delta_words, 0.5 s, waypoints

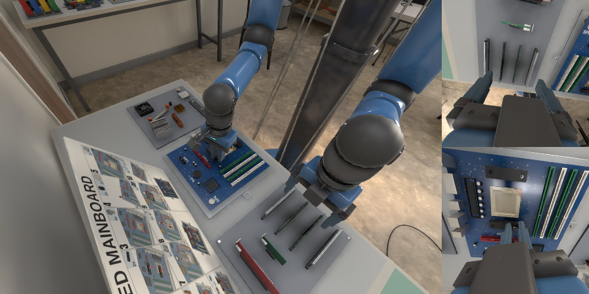R 6 517 375, 0 100 0, 82 0 -58, 15. L 211 429 179, 0 100 0, -62 0 78, 94. Base. Camera 556, 2 78 62, 100 -3 0

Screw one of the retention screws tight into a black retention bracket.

R away 1 tipaway 0 close 15 L right 1 up 1 away 1 B499500500
